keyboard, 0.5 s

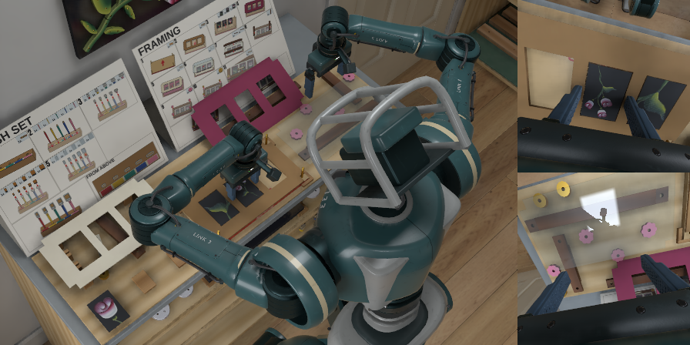R 218 1459 1252, 0 100 0, -74 0 -67, 107. L 12 1551 986, -1 100 1, -74 0 -67, 65. Base. Camera 1588, 3 83 55, 100 -3 0

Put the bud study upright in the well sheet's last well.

L> a36 r38 s39 q11 z35
